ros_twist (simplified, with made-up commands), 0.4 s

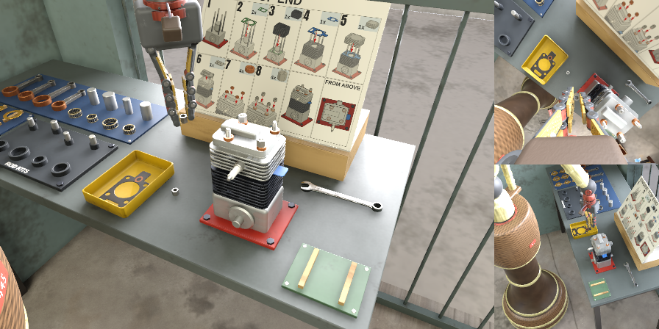R 470 244 218, 1 1 -100, 100 -4 1, 12. Camera 403 -329 542, 24 75 -62, 95 -31 -1

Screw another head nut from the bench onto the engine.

twist: {linear: {x: 0.098, y: -0.126, z: 0.082}, angular: {x: -0.01, y: 0.00, z: 1.79}}
gripper: {position: 0.007}
